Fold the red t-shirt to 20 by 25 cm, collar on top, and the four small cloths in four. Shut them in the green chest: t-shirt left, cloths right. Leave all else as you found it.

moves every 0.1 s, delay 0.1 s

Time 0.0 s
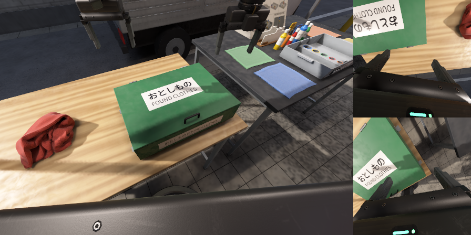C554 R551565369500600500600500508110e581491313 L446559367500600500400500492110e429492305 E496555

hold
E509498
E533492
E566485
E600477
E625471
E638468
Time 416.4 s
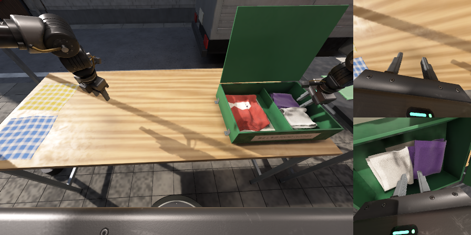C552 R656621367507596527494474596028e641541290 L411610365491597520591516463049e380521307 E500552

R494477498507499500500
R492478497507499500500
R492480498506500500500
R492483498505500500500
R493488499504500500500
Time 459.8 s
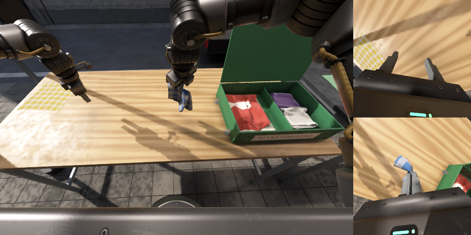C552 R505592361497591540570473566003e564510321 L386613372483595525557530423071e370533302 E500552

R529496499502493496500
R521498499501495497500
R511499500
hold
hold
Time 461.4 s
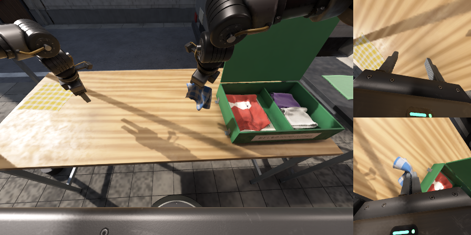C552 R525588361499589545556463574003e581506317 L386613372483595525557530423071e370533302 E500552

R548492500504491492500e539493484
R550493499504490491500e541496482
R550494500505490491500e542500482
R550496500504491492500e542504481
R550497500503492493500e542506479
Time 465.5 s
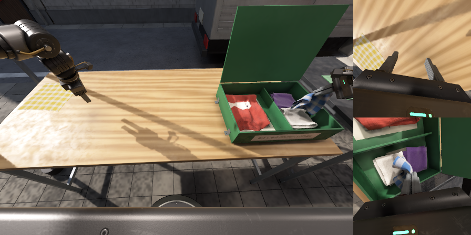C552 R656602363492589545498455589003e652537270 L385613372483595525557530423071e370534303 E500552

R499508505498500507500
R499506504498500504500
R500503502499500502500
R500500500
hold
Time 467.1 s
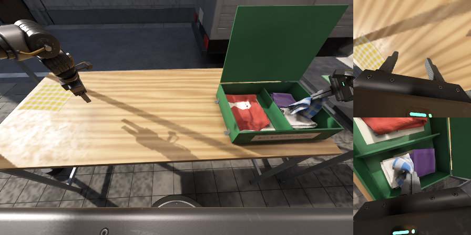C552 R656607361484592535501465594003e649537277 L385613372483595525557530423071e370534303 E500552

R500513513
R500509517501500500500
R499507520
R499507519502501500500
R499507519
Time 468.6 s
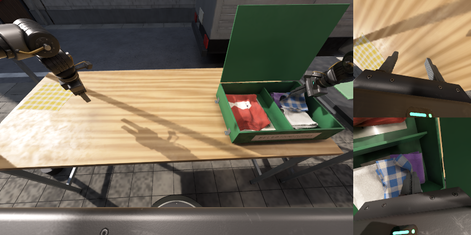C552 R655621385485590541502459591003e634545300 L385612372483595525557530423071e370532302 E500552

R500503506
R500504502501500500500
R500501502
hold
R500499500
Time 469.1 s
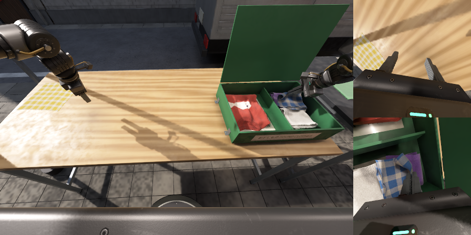C552 R655624388485589543502457590003e632549302 L385613372483595525557530423071e370533302 E500552

hold
hold
R500501502501500500500
R500503505501500499500
R500507509502500498500
R500509512503501498500
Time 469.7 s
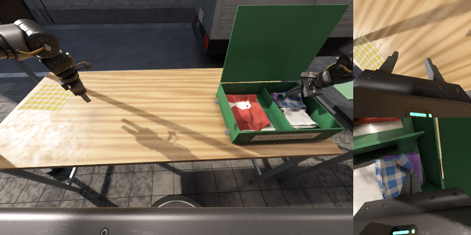C552 R655624389486589544502456590003e632549303 L385613372483595525557530423071e370533303 E500552

R500510514504501498500
R500510514504500498500
R500511513503500497500
R500511512503500497500
R500508510503501498500
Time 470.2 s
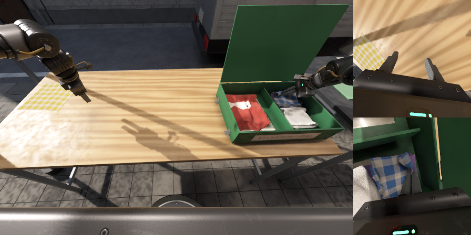C552 R655629395489587549500451587003e628555307 L385613372483595525557530423071e370533302 E500552

R500505506
R500501503501500499500
hold
hold
R500495497
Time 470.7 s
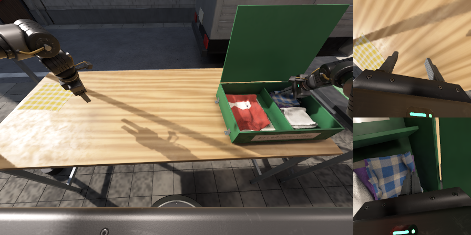C552 R655632398491586551499449586003e626558308 L385613372483595525557530423071e370533302 E500552

R501489494499500501500
R501482489498500503500
R501478485497500503500
R501475483496500503500
R501473481496499502500
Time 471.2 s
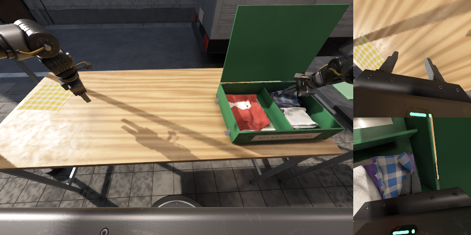C552 R655626394489586549501451587003e630552305 L385613372483595525557530423071e370533302 E500552

R500474480497499502500
R501474479497500502500
R501475478497500502500
R501475477
R501475475
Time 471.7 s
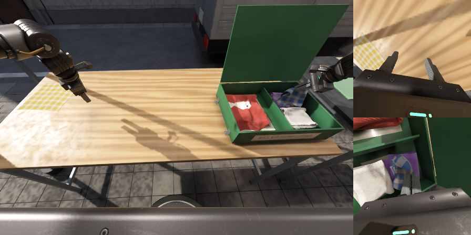C552 R655612384486589544502455589003e637541296 L385613372483595525557530423071e370533302 E500552

R501475475
R501479474
R501484473
R501490471
R501494469501500500500
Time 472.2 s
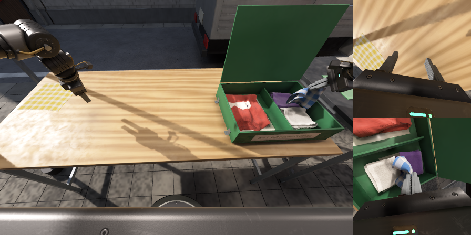C552 R656601371486589544502456590003e646535281 L386613372483595525557530423071e370533302 E500552

R501497467e517504463
R502498467502500501500
R501499467
R501502468
R501505473
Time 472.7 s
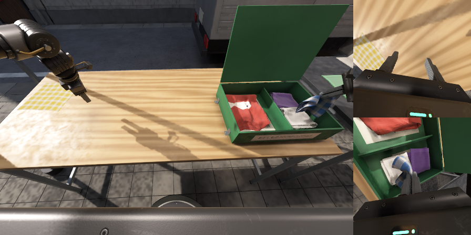C552 R657600355486588546502454589003e655539262 L385613372483595525557530423071e370533303 E500552

R501510477499500500500
R501511482
R500509488
R500505493499499500500
hold
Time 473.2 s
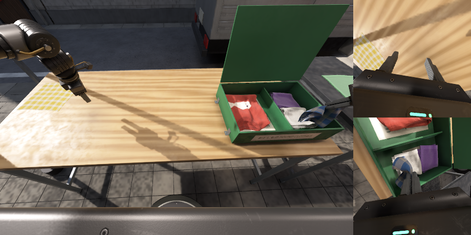C552 R657604344486588546502454589003e658545252 L385613372483595525557530423071e370533302 E500552

hold
hold
hold
hold
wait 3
R497501503499500498500
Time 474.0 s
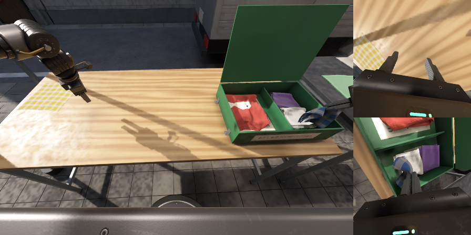C552 R657604343485588545502455589003e658545252 L385613372483595525557530423071e370533302 E500552

R495503506499500496500
R494506509498500494500
R495509511497500493500
R496512514497500494500
R498516514497500495500
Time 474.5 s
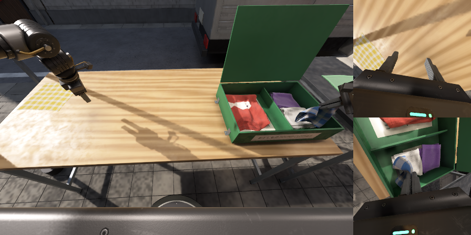C552 R655607347493591542498458591003e657543257 L385613372483595525557530423071e370533303 E500552

R500517515497500497500
R500515516498500499500
R499513518499500501500
R499511519499500501500
R499509520499500501500
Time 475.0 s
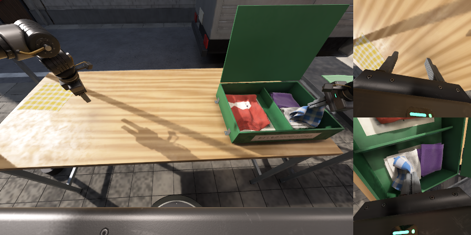C552 R655615356495592538497462592003e653541268 L385613372483595525557530423071e370533302 E500552

R499507520499500501500
R499505521500500502500
R499504522
R499503523501500502500
R499503523
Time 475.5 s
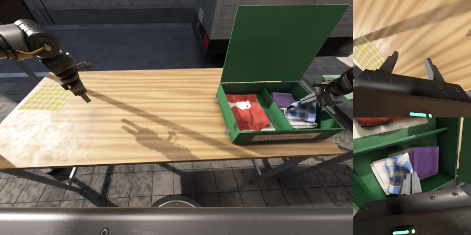C552 R654618366493593537498463593003e648541280 L385613372483595525557530423071e370533302 E500552

R499503523501500502500
R499503522502500501500
R500503520502501501500
R501501517
R501501513501500500500
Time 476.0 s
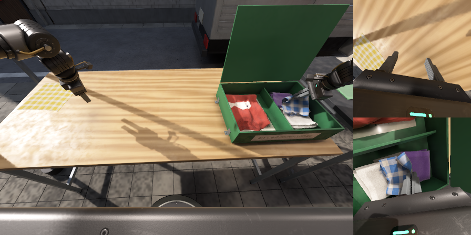C552 R654620377490592539499461592003e641543291 L385613372483595525557530423071e370533302 E500552

R500501510501500500500
hold
R500499502501500500500
hold
hold
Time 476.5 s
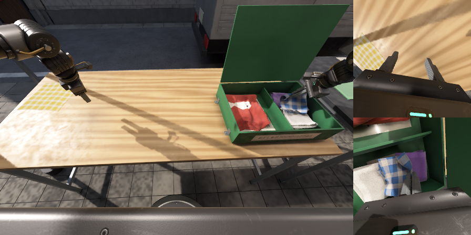C552 R654620381490591540499460591003e638544295 L385613372483595525557530423071e370533302 E500552

hold
hold
R500495498
R501490496
R501484493500500501500
R502481491
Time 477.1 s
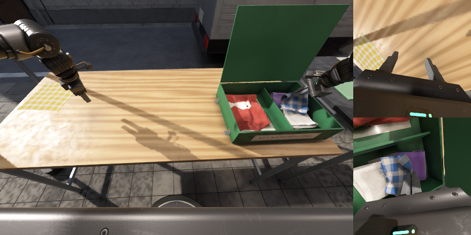C552 R654617380490591540499459591003e639543294 L385613372483595525557530423071e370533302 E500552

R503478488500500501500
R504479487500500501500
R504479485
R506480484500500501500
R508481482500500501500
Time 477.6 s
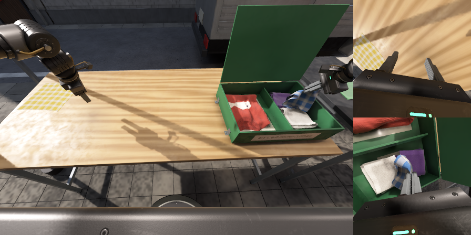C552 R656607374489591541500459591003e643537287 L385613372483595525557530423071e370533302 E500552

R510483481501500502500
R511488480
R511494480
R511500481499500500500
R511502483
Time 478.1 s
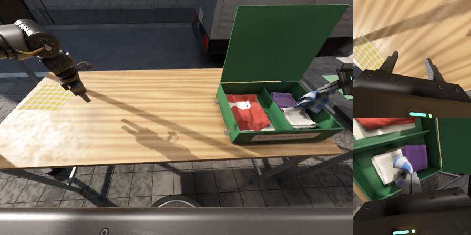C552 R661601364487590542501458591003e648535278 L385613372483595525557530423071e370533303 E500552

R509504487498500500500
R507504490
hold
R501501498
hold
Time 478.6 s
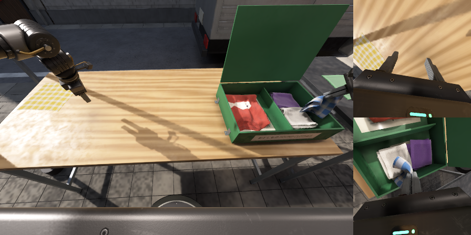C552 R665602359487591540501460592003e650537274 L385613372483595525557530423071e370533302 E500552

hold
hold
hold
hold
R499503501
R499508502499499499500
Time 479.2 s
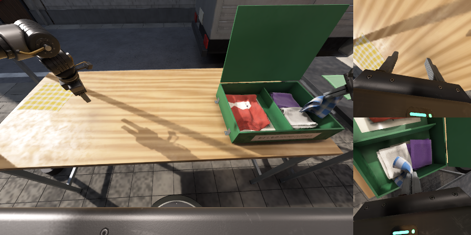C552 R665602359487591540501460592003e650537274 L385613372483595525557530423071e370533302 E500552

R500513504498499499500
R500515505498499498500
R499516508
R499515511499500499500
R498514515499500499500
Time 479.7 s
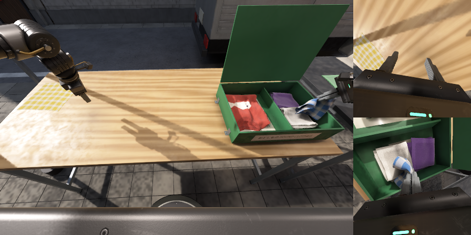C552 R665609361488592538499462593003e649538278 L385613372483595525557530423071e370533302 E500552

R498512518
R498512519501500499500
R498510518
R498509518502500499500
R498508519502500499500
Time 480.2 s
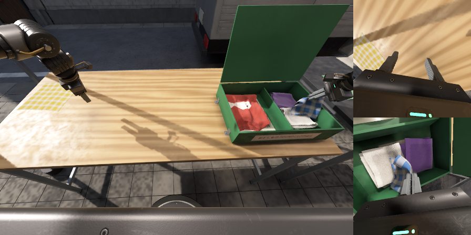C552 R663615370490592538499462592003e643541288 L385613372483595525557530423071e370533302 E500552

R498508520503500499500
R497508520503500499500
R497508520503501499500
R497508519503501498500
R496509519504500498500
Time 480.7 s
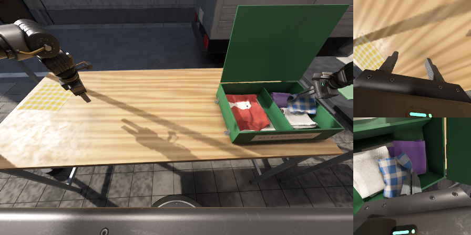C552 R662620381491590542498458591003e638545296 L385613372483595525557530423071e370533302 E500552

R496510518504500498500
R497510516504500498500
R497509514503500499500
R497507511503500499500
R498504508
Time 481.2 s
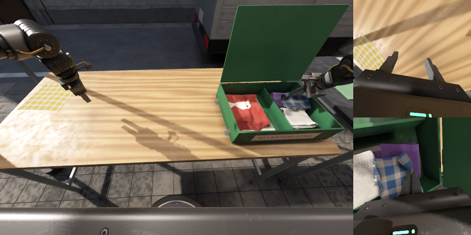C552 R660625389494588547497453588003e633550301 L385613372483595525557530423071e370533302 E500552

R499502503
hold
hold
hold
R499501502501501500500
R498503504
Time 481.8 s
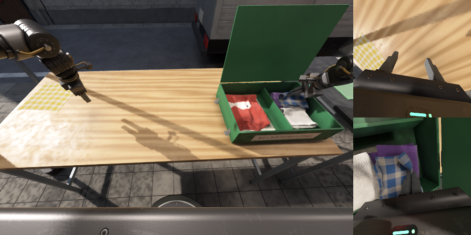C552 R660626390494587548497452587003e632552302 L385613372483595525557530423071e370533302 E500552

R497506507502500499500
R497507510502500499500
R497509511502500499500
R497508511502501499500
R497509510
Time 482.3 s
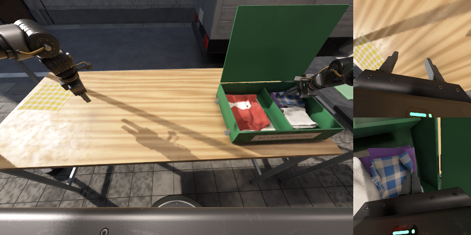C552 R659629395496586551497449586003e630555304 L385613372483595525557530423071e370533302 E500552

R497508509501500498500
R497506507
R499504505
hold
R500501501
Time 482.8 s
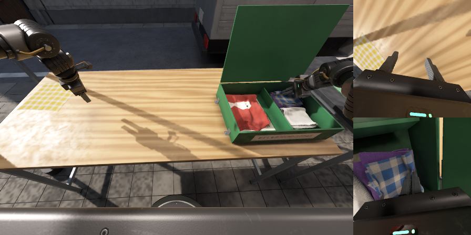C552 R657632398497585552496448585003e625559309 L386613372483595525557530423071e370533302 E500552

hold
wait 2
R500498502500500499519
R500495504499500499500
R500489504499500499500
R499485502499500499500
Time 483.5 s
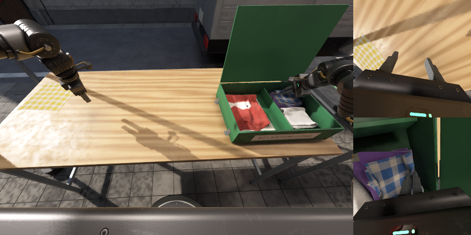C552 R657631400498586551496449586012e622559311 L385613372483595525557530423071e370533303 E500552

R499482498499500498500
R499481494499500498500
R499480491500500498500
R499482491500500498500
R498483490499500498500
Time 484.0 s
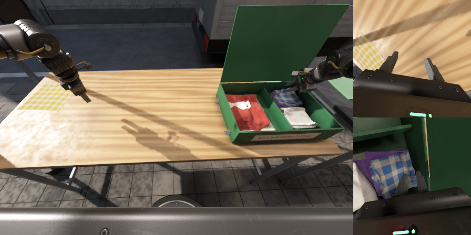C552 R657622397501586550494450586022e627552307 L385613372483595525557530423071e370533302 E500552

R496483489499500499503
R496483488499500499500
R496483487
R496484486499500499500
R496486485
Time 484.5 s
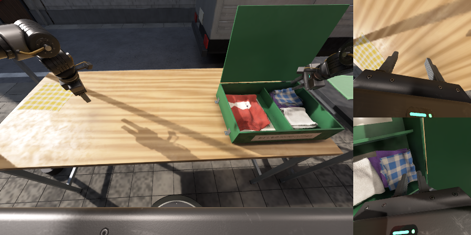C552 R655614392503587549493451587025e635544299 L385613372483595525557530423071e370533302 E500552

R495487486500500499500
R494488486500500499503e511489484
R492488486
R492489485499500499505
R492491486
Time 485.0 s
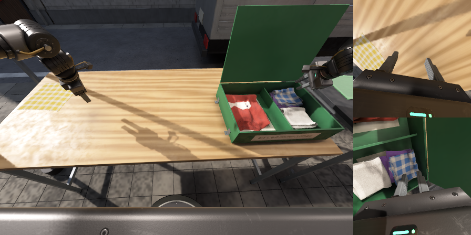C552 R652607384505587549492451587025e641539290 L385613372483595525557530423071e370533302 E500552

R492493488
R494496491500500500500
R495496494
R497498497
hold
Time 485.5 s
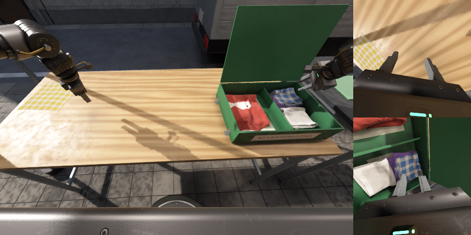C552 R649604380506587549492452587030e645538285 L385613372483595525557530423071e370533303 E500552

hold
hold
L495500500501497499500
L490501500502494499505
L484503501504490498500
L480503501505487497509
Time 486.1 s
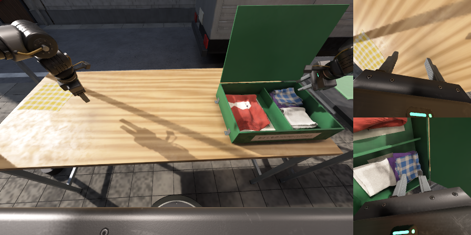C552 R649604379505587549492452587030e645538285 L383613372483595526561531427073e369534302 E500552

L476504502505485497500
L475504502505484497504
L474505502506484497500
L475505502506484497504
L475506503506484497500
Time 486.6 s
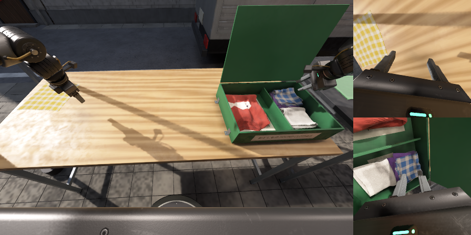C552 R649604379505587549492452587030e645538284 L371616373481593530580533449088e364537297 E500552

L475506503506484497504
L475506503506484497500
L475506504507484497503
L475506504507485497500
L475507504507485496503
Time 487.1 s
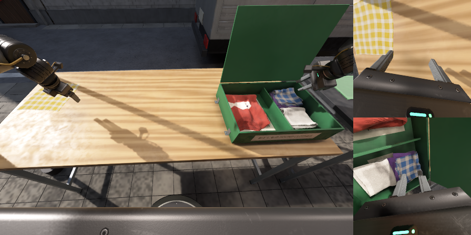C552 R649604379505587549492452587030e645538285 L358619375477591534592532478095e361541294 E500552

L476507505508485496500
L476508505508484496504
L476508506508485496500
L476509506507485496503
L476510506507485496500
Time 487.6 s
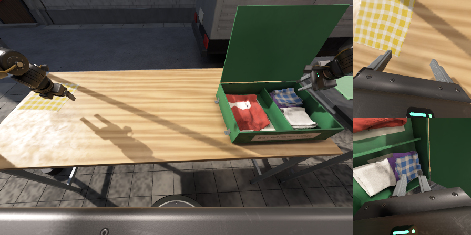C552 R649604379505587549492452587030e645538285 L346623377474588539596526507105e358546291 E500552

L477510506507485496503
L477510506508485496500
L477511506508485496500
L476512506508485496500
L477513507508485497500
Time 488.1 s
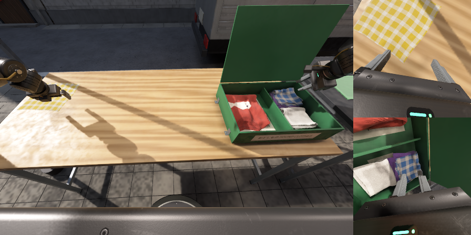C552 R649604379505587549492452587030e645538285 L333628380469585542592516536108e358552292 E500552

L477515506507485497500
L477516506507485496500
L478516505507486496500
L482514505506488497500
L486511504505491498500
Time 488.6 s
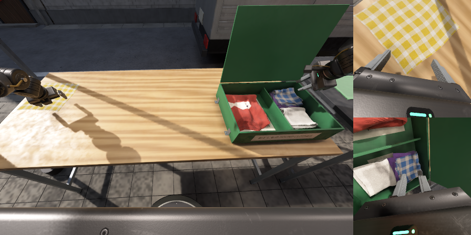C552 R649604379505587549492452587030e645538284 L322636383464582544580504559108e361559295 E500552

L490507503504494499500
L495504501502497500500
hold
hold
hold
L498501502
